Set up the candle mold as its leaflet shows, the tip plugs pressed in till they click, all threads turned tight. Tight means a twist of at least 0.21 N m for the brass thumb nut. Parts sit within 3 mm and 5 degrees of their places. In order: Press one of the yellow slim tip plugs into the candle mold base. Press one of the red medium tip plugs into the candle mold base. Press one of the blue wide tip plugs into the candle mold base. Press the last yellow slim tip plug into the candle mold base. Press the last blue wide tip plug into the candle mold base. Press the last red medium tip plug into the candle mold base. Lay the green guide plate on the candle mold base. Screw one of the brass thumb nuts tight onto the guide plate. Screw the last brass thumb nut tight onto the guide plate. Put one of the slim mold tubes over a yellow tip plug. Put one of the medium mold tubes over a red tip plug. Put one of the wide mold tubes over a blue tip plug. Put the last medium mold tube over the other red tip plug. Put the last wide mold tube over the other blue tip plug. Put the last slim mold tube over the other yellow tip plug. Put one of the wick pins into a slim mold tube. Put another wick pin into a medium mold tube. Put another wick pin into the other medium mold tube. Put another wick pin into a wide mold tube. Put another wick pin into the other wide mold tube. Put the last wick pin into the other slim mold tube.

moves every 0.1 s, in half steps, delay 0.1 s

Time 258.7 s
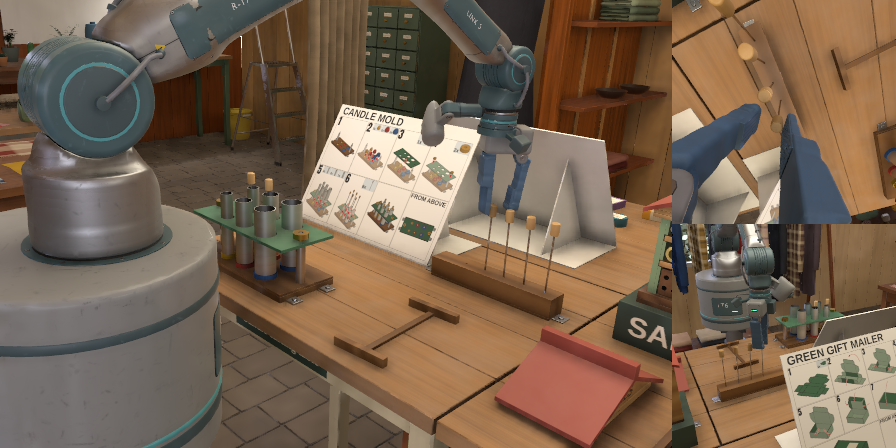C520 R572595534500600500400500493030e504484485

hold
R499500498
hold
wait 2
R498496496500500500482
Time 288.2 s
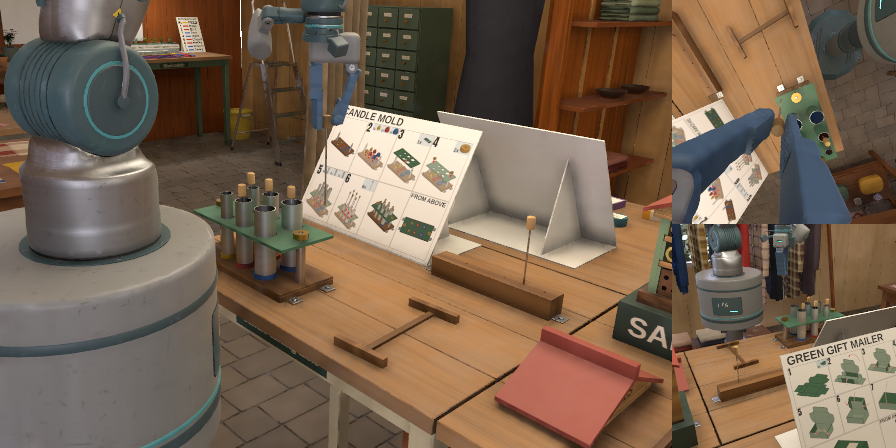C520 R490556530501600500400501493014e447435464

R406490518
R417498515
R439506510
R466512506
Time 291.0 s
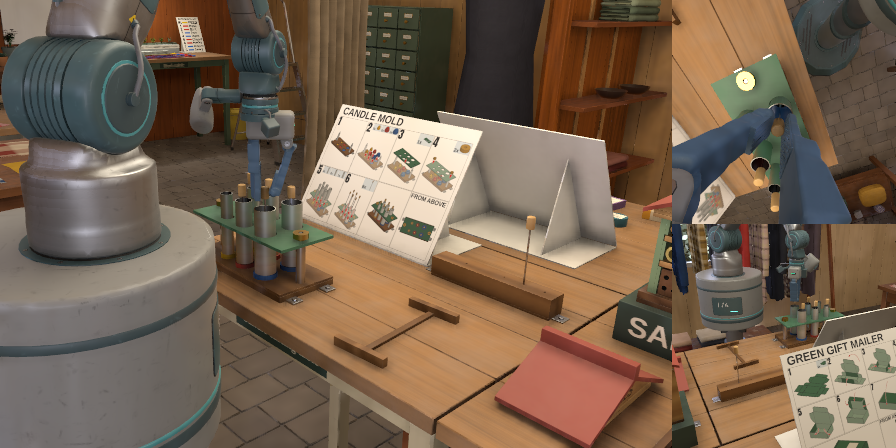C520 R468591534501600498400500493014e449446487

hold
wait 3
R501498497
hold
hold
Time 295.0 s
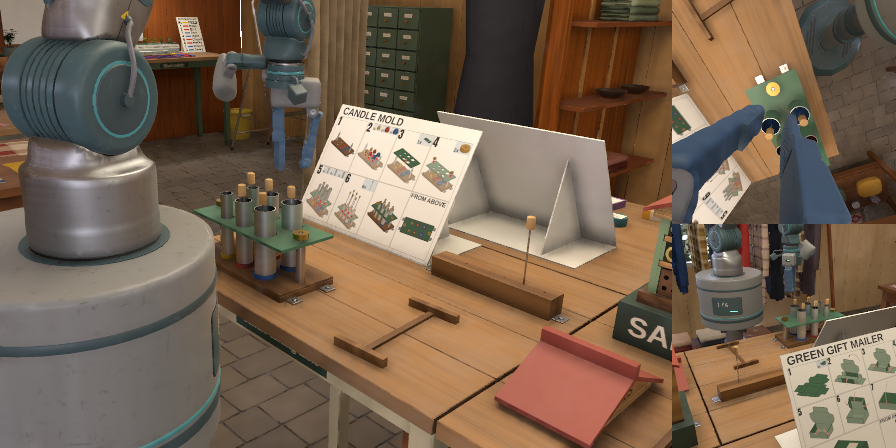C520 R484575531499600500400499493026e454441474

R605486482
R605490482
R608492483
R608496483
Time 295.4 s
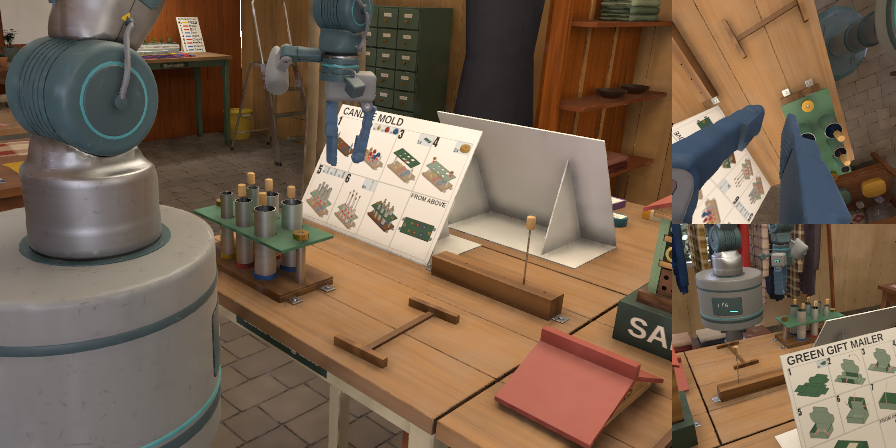C520 R508572528499600500400499493026e464444474

R608498483
R608498483
R607500481
R607502481
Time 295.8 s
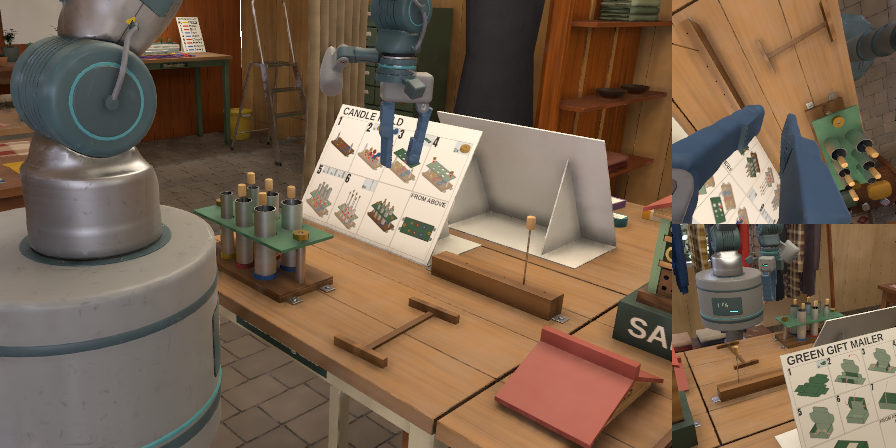C520 R531572525499600500400499493026e477450475

R608504483501500497500
R608506483
R605510482
R605514482
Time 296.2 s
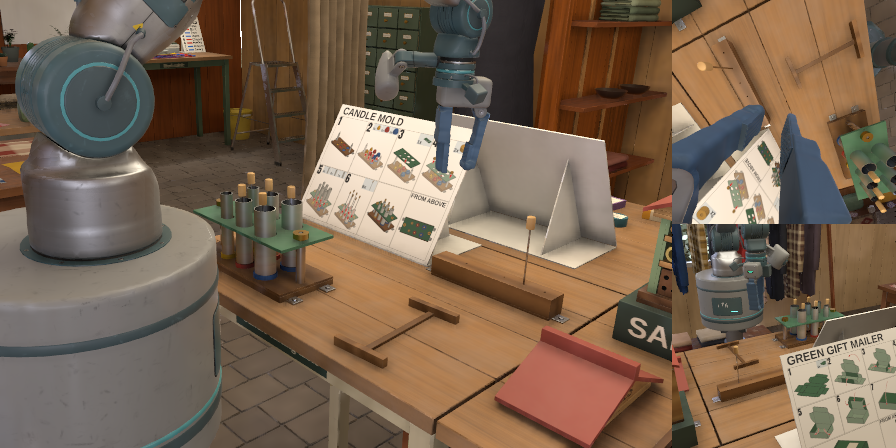C520 R555573522499600500400499493026e490460475

R603520483
R602526484
R587534485
R569544489
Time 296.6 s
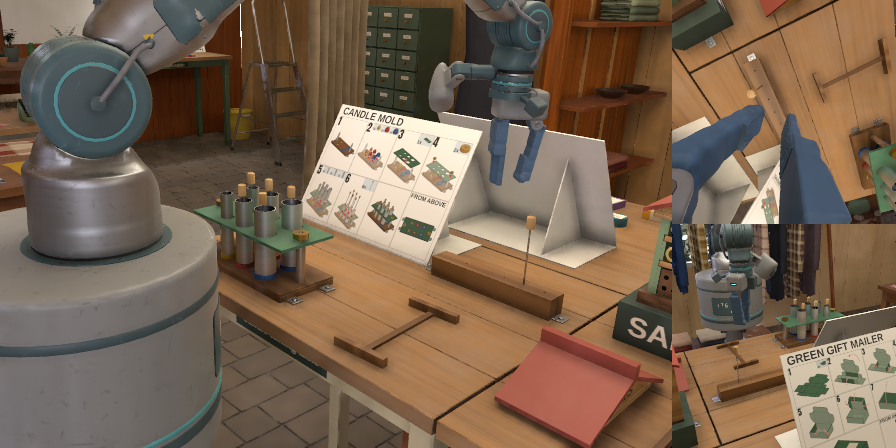C520 R577578519499600500400499493026e504475475

R541542494
R518532497
R504518498
hold
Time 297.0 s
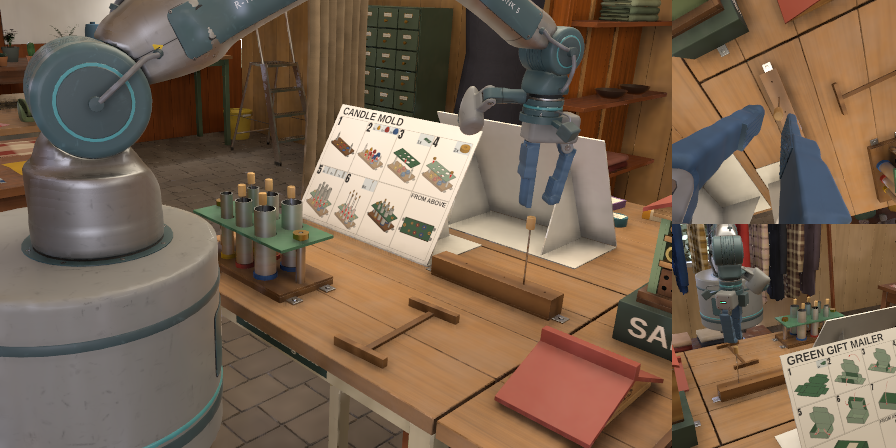C520 R585587518500600500400500493026e509483476

hold
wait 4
R497496499
hold
R497498499
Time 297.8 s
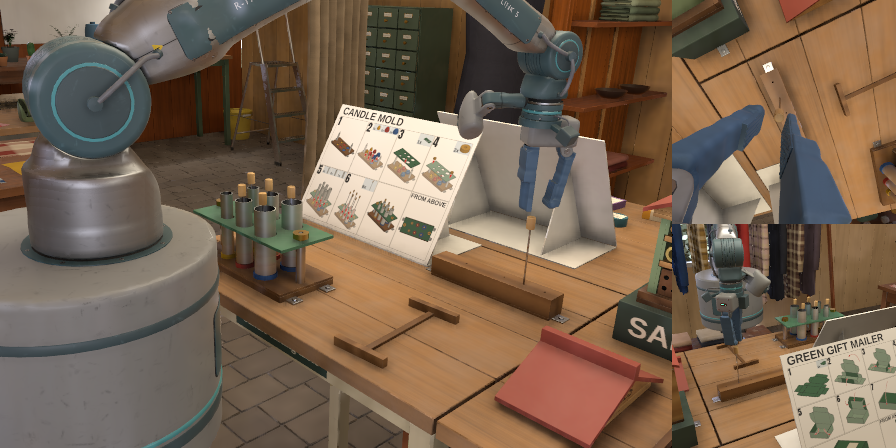C520 R585587518500600500400500493026e509483476

R497498499
R497498499500500500504
R497504499
R497514497
R496514495
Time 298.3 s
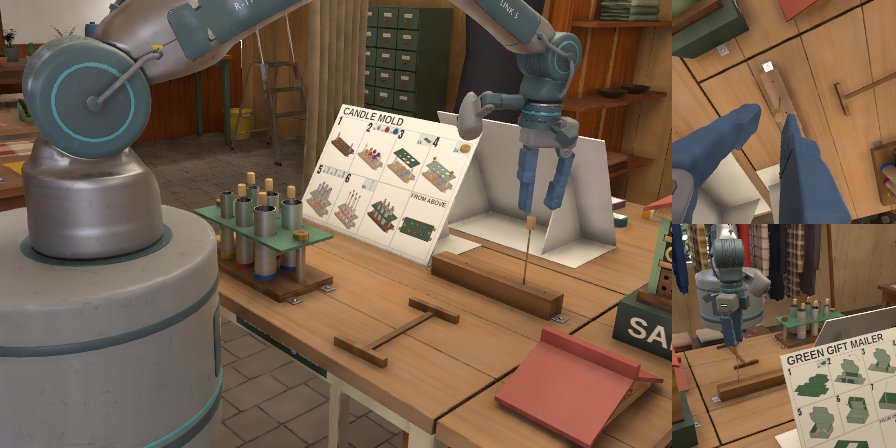C520 R585589518500600500400500493030e509484476

hold
R497506497
R497520499
R499528498
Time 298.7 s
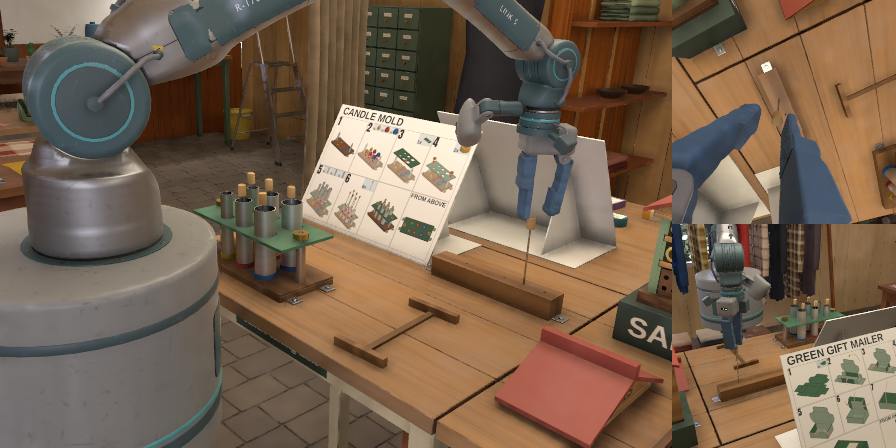C520 R585592518500600500400500493030e509485477

R501522497
R499514498
R499506498
hold
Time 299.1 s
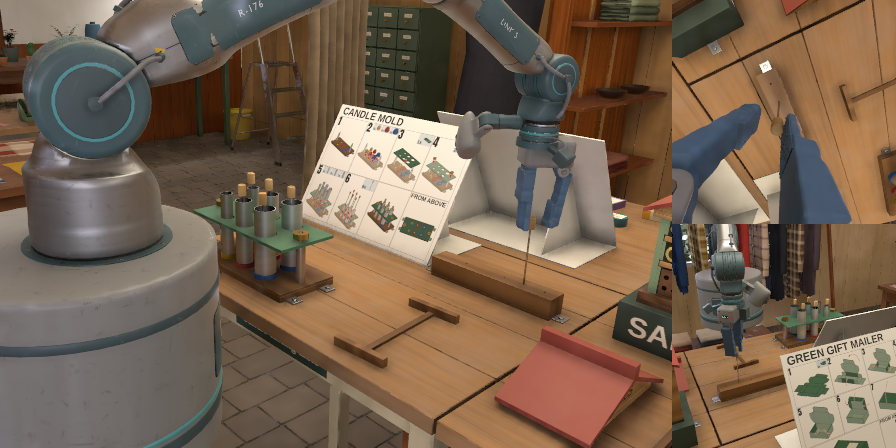C520 R585596518500600500400500493030e511487477

R499498498
hold
hold
R499496498500500500482
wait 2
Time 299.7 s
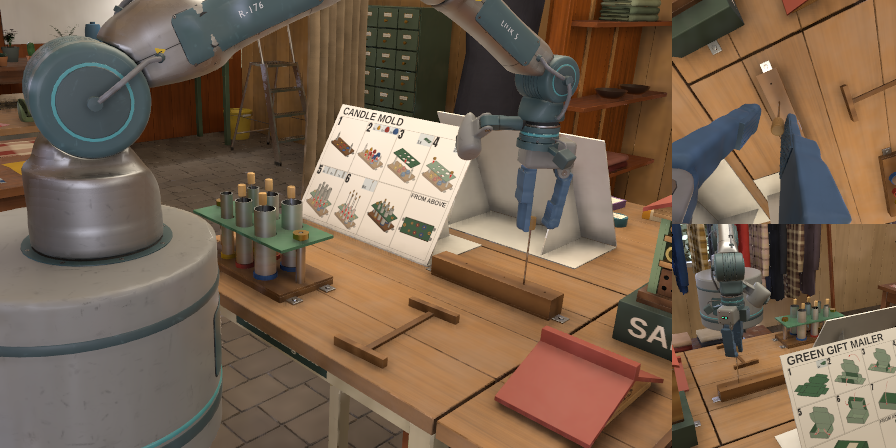C520 R585596518500600500400500493030e511488477

hold
hold
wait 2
R497488499
R497474499
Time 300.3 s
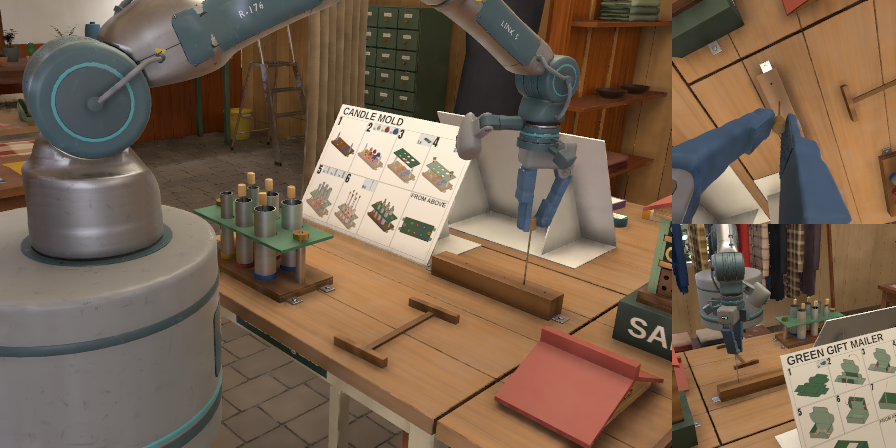C520 R585596518500600500400500493014e511487477

R497452497
R497438497
R493442499
R487456501
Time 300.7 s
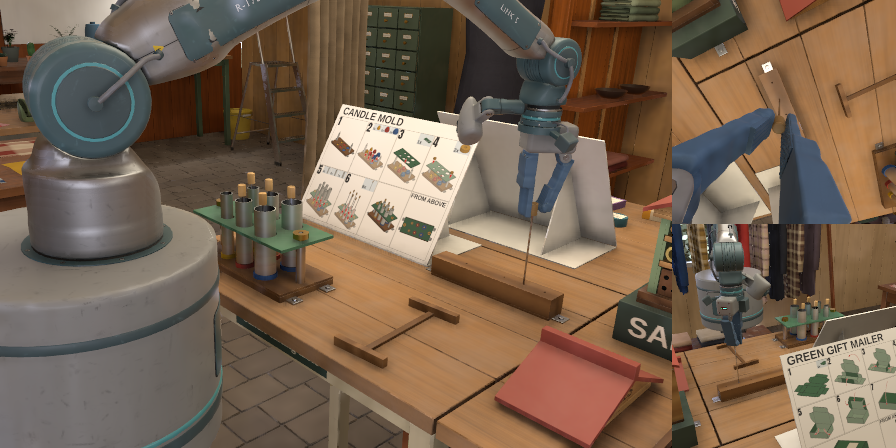C520 R585585518500600500400500493014e508482476

R471468508
R447472513
R425470518
R410464523
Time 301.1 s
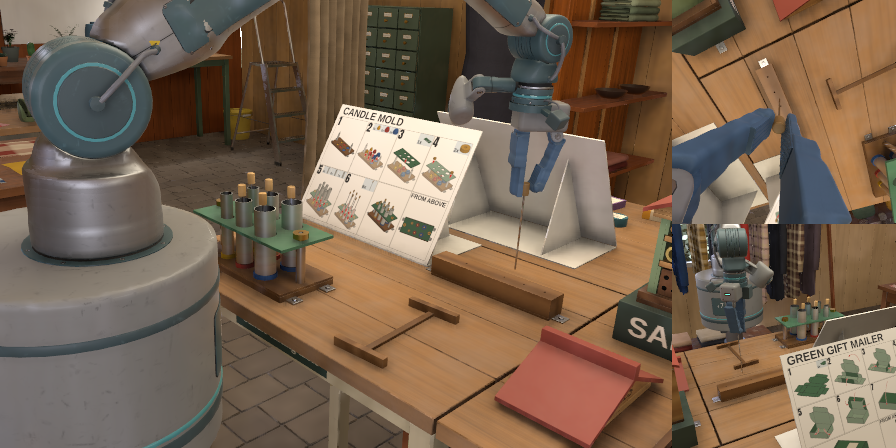C520 R577580520500600500400500493014e501472476

R404462525
R402462526
R402464526
R402464526
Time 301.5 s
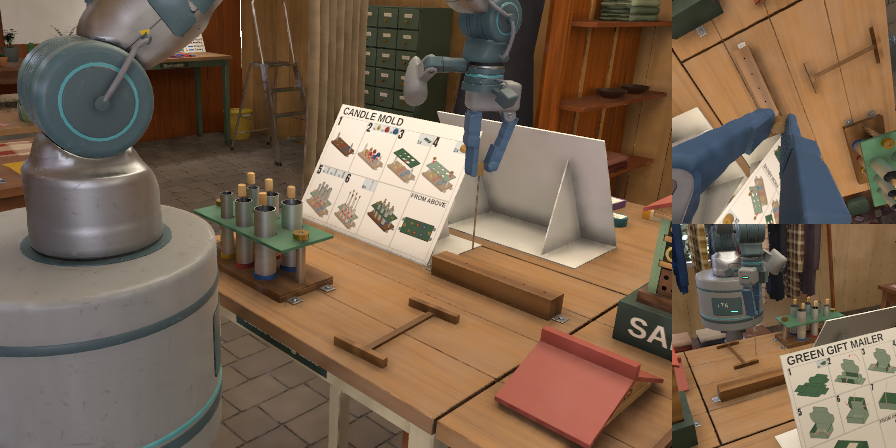C520 R554571527501600500400501493014e487459477

R402464526
R402462526
R404462525
R404462525
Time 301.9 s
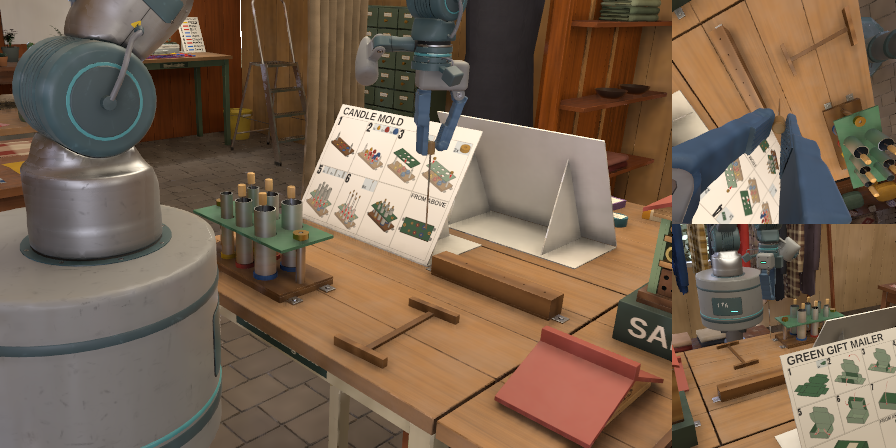C520 R536565532501600500400501493014e474450476

R402464526
R402464526
R402464524
R402462526
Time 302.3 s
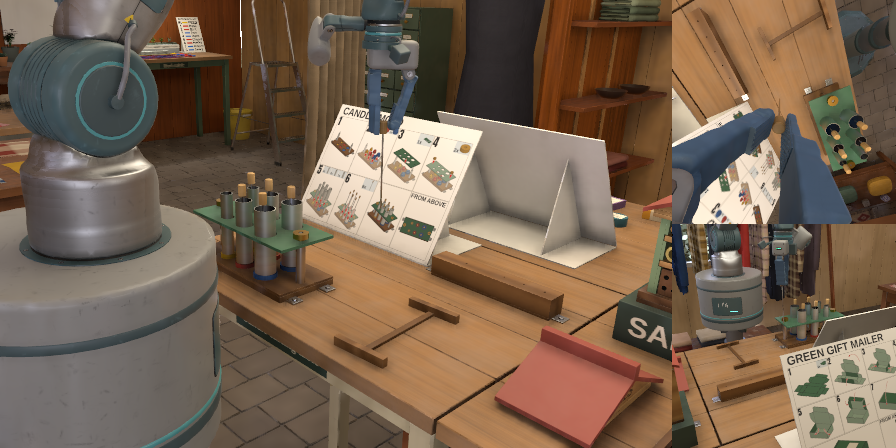C520 R515558538501600500400501493014e461443474

R402464526
R402468526
R400470526
R400470526
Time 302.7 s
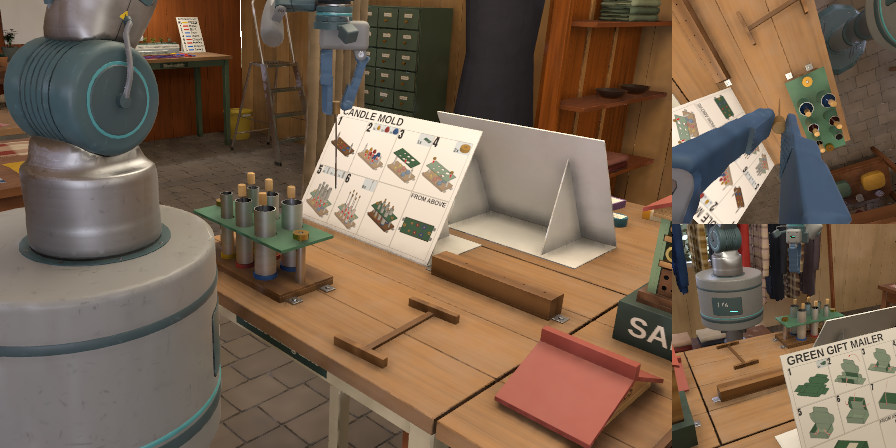C520 R491550544501600500400501493014e450439472

R400474526
R400478526
R399484527
R397490528
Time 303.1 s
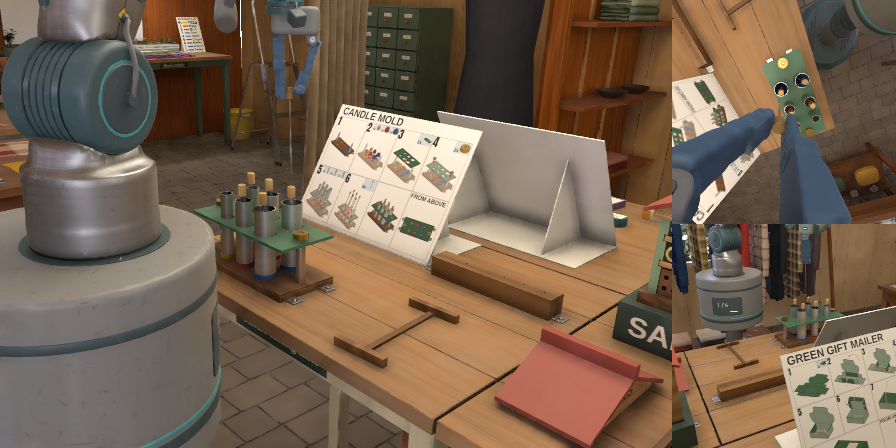C520 R472546549501600500400501493014e442437471

R400502526
R408516523
R427532517
R449544513
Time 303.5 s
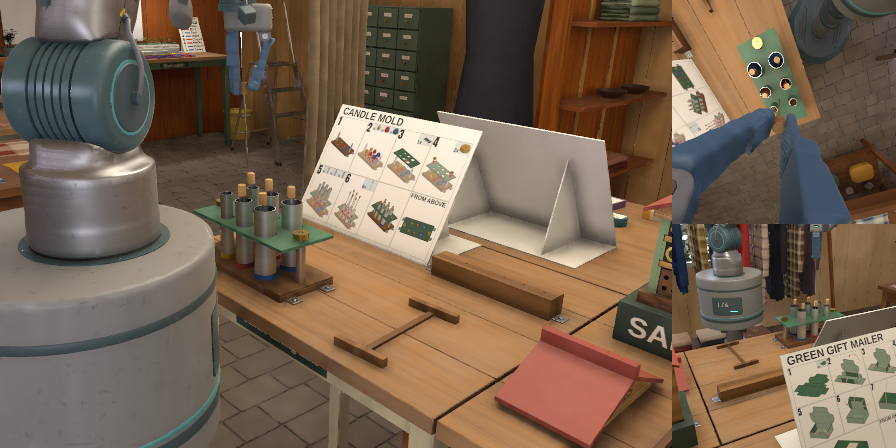C520 R452548555501600500400500493014e436437474

R471542508
R487534501
R495518498
hold
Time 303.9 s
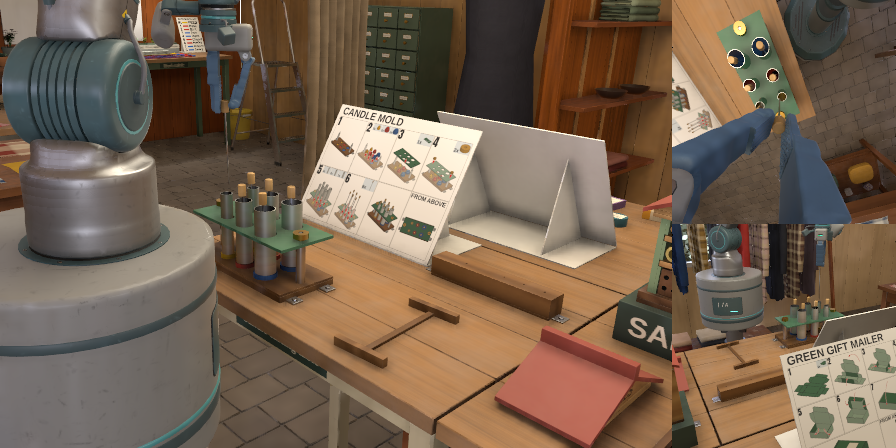C520 R447557557500600500400500493014e436439478

hold
hold
R498510501498500501500
R497528503494500500500
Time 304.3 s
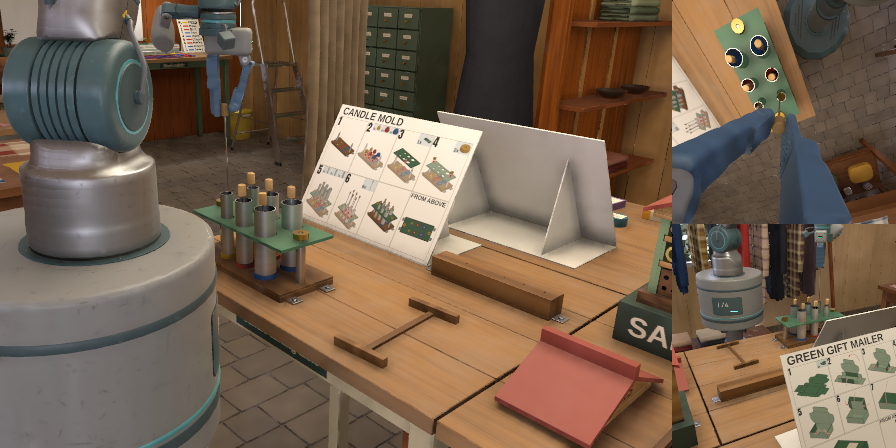C520 R446558557499600500400499493014e436440479

R496550502
R497568499
R498582496
R498586496
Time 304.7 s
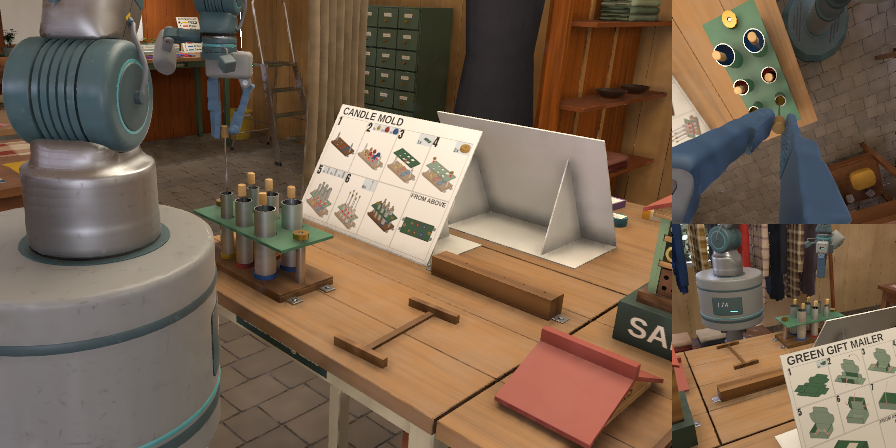C520 R446573558499600497400499493014e437445489

R498576496
R498560496
R498542496
R498532496
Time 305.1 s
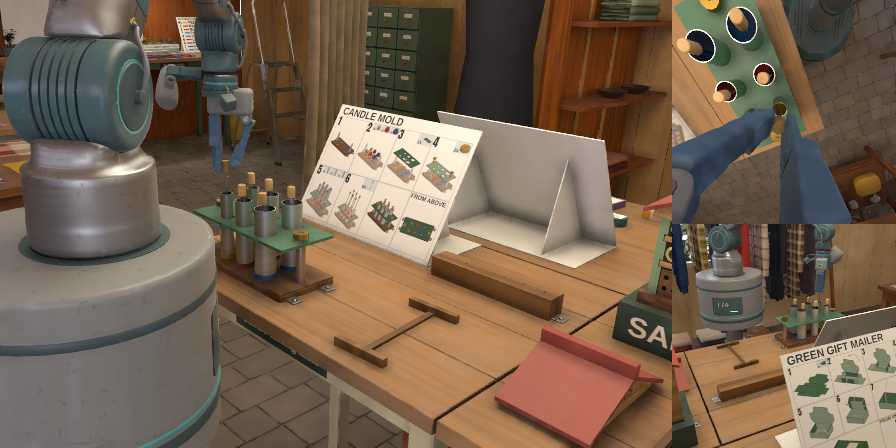C520 R446587557499600497400499493014e438451497

R498520496
R499514498
R499508498
R499506498
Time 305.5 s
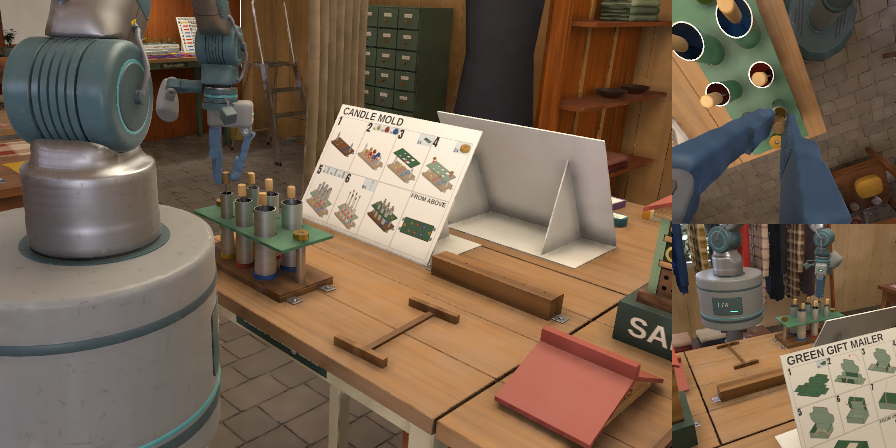C520 R446591557499600497400499493014e438453499

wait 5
R498498496
hold
hold
hold
R498500496
R497504497
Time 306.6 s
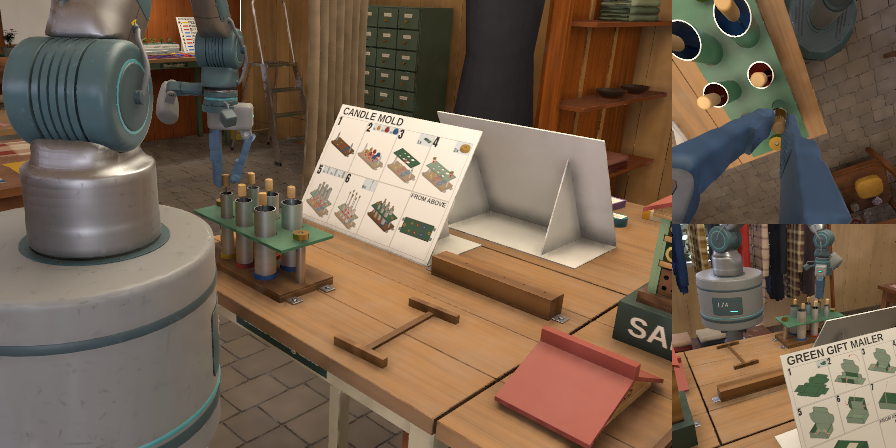C520 R446592557499600497400499493014e438453499

R495506498
R495506498
R497506497
R497506497
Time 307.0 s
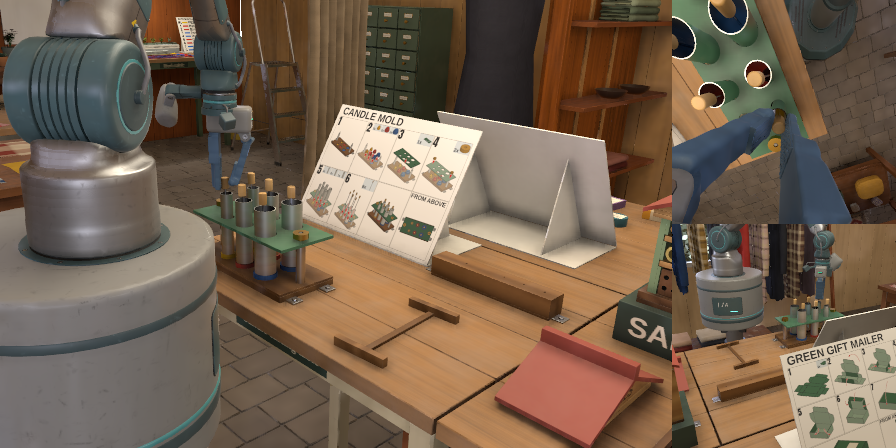C520 R445594557499600497400499493014e438454500

hold
hold
hold
R499498498
hold
